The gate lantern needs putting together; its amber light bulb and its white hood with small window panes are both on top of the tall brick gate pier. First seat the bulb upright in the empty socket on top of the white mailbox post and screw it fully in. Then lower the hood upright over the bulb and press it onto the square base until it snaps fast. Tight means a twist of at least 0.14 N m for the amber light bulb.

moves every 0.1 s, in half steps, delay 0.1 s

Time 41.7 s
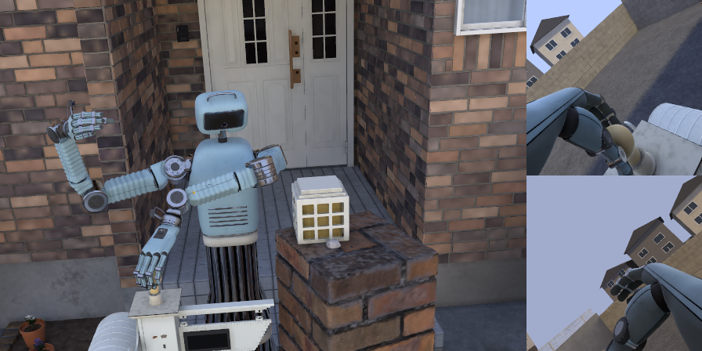C520 R373598658600502508508468406108t516523626i525655627m507655627r489656622l472656603e334682712 L407709607500600500528500596061t517449628i525372628m507372627r488371623l472369607e491652671

L498498502500418498500
L500500502500440498500e395512538
L502502502500468500500
L503500505
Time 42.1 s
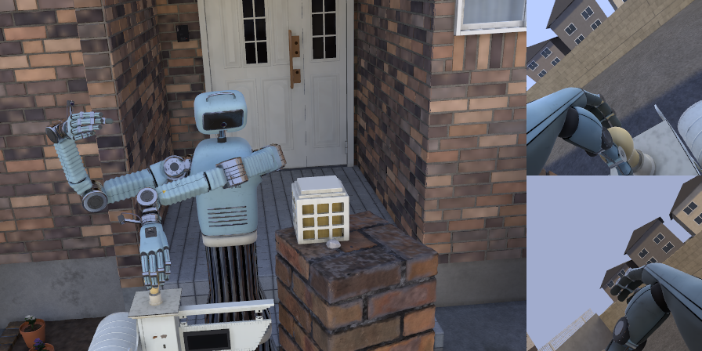C520 R372598658600502508508468406108t516523626i525655627m507655627r489656622l472656603e334682712 L406709607500600500475500597061t516449628i525372628m507372627r488371623l472369607e466654677

hold
hold
hold
Lt500498500i500502500m500503500r500502500l500502500
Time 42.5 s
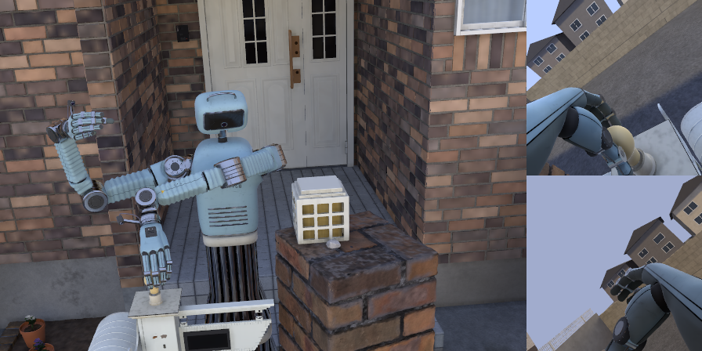C520 R373598658600502508508468406108t516523626i525655627m507655627r489656622l472656603e334682712 L406709607500600499474501596061t516449628i525372628m507372627r488371623l472369607e464654678

Lt500495500i500505500m500505500r500505500l500504500
Ll500504500
Lt499500500i500505500m500505500r500505500l500504500
Li500505500m499500500r500505500l500504500
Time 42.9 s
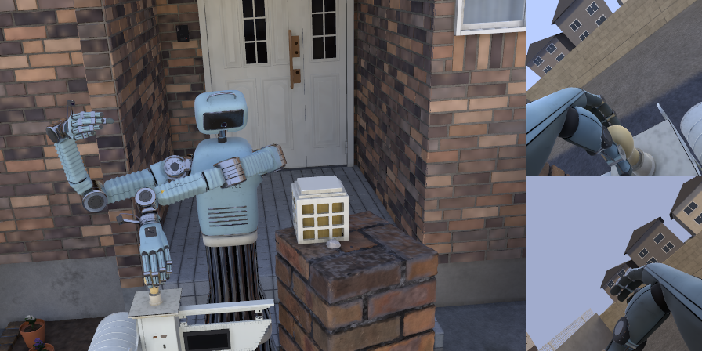C520 R372598658600502508508468406108t516523626i525655627m507655627r489656622l472656603e334682712 L406709607500600500474500596053t517446628i525376628m507376627r488375623l472373607e464654678

Lt500499500i500501500r500505500l500505500
Lt500493500i500502500m500501500
Lt501488500i499505500m500504500
L502498500t500486500i499508500m500505500
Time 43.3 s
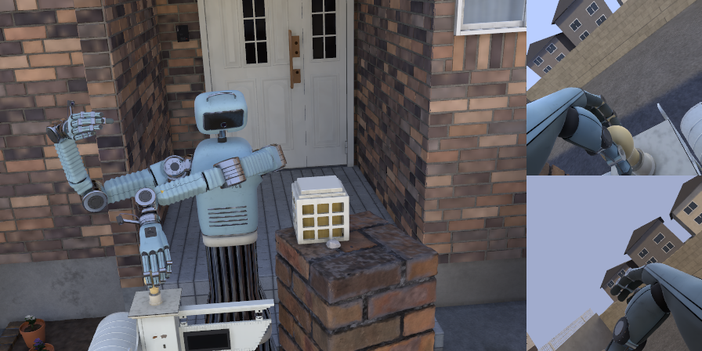C520 R372598658600502508508468406108t516523626i525655627m507655627r489656622l472656603e334682712 L406709607500600500474500596051t516445628i525377628m506376627r488381623l472378606e464654678

L502498498500516500500t500489499
L504500499500540500500t500490499i499509499m500506499r500502500l500502500
L504500499502564500500t501484497i499516498m500513499r500509500l500508500
L505500497502582500500e618488469
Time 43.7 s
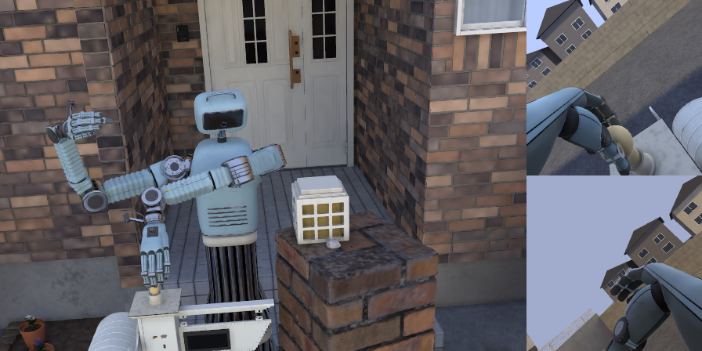C520 R372598658600502508508468406108t516523626i525655627m507655627r489656622l472656603e334682712 L406709608501600499487501599047t516441628i525378628m506377627r488381623l472379606e471652676

L504500499502590500500
L504502499502592500500
L504502499502582500500
L504500499502568500500
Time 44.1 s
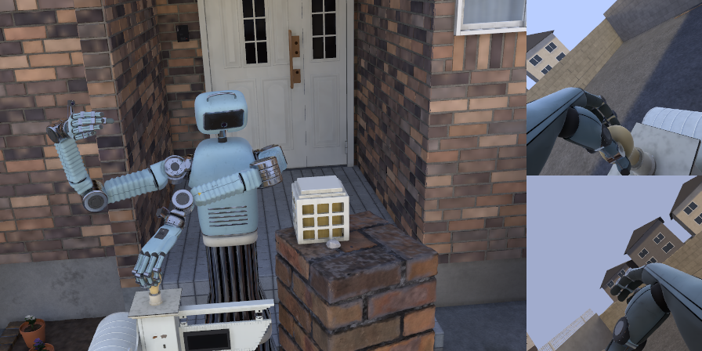C520 R373598658600502508508468406108t516523626i525655627m507655627r489656622l472656603e334682712 L407709607501600499556500583046t517441628i525378627m506378628r488389623l472386606e494652671

L503500497502554500500
L502500498502546502500
L502500498502538502500t494485498
L500500498502532500500
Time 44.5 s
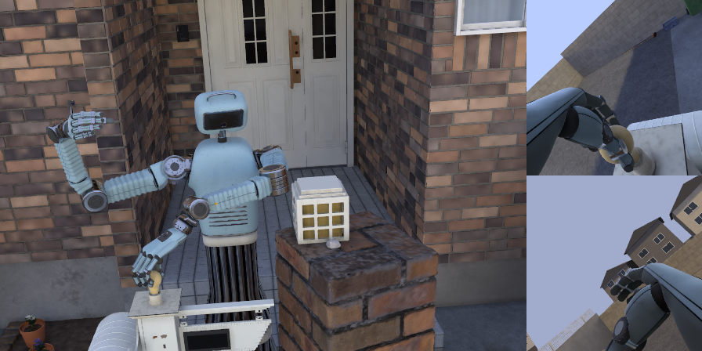C520 R372598659600502508508468406108t516523626i525655627m507655627r489656622l472656603e334682712 L407709607501600499580500560044t523439628i524378627m505379628r488389623l472386606e501659669

L502500498502524500500
Lt490486497m502510498
Lr501502499
hold
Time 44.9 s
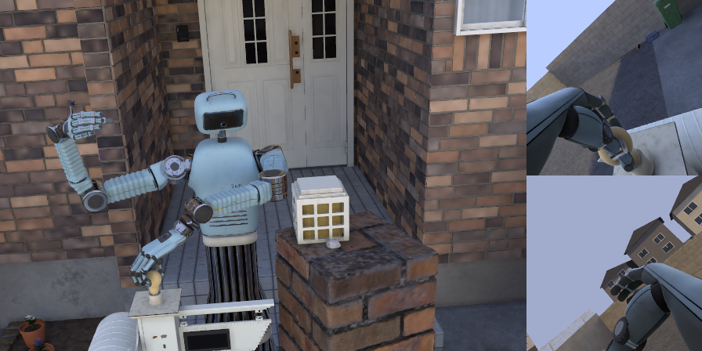C520 R372598659600502508508468406108t516523626i525655627m507655627r489656622l472656603e334682712 L407709608500600499588500548043t522439628i524380628m505379628r488389623l472386606e500664669

L503500495t493486498i500510499m501508499
Lt493488499i500509500
Lt491503500i501495501m501500499r500497501l500499500
Lt493523499i501470498m502480498r500489502l500489502
Lt495544494i501457493m502469496r500463500l500468500
Lt499546491i499467493m501461493r500449492l499459492
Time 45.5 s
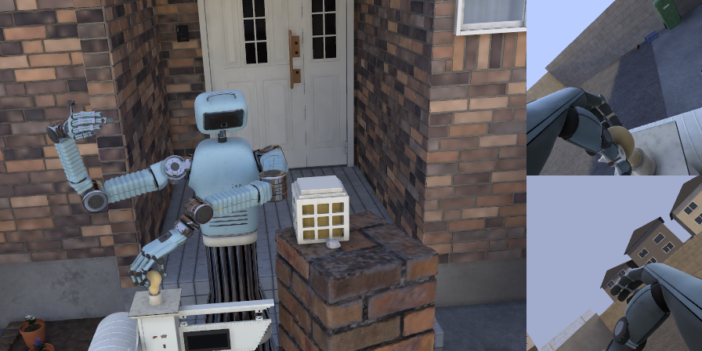C520 R372598658600502508508468406108t516523626i525655627m507655627r489656622l472656603e334682712 L407709607500600499588500548070t516452628i526361628m506368628r489382624l472379608e500664669

Lt501531492i499480492m500475494r500463492l499462483
L501498504t501514495i499490495m500484495l501480486
Li500493496m500491495r500488494
R502500500 Lr500491496l501497497
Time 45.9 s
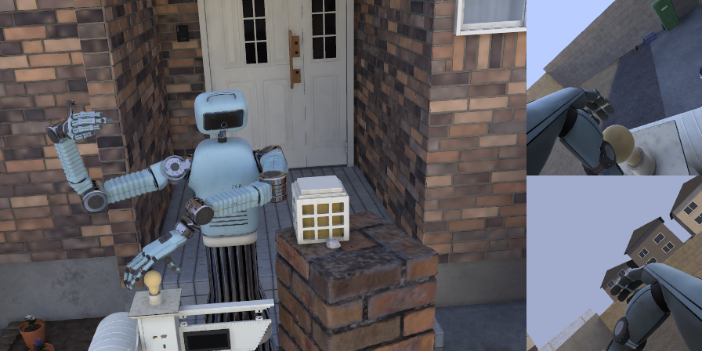C520 R372598658600502508508468406108t516523626i525655627m507655627r489656622l472656603e334682712 L407709607500600500588500547108t516490620i525332619m507334621r488338617l472335593e499664669

hold
Lt500495502i500502502m500502502r500502502l499500500
L500492500500498500500i500505504m500505504r500505504l500503504
L500482500500492500500
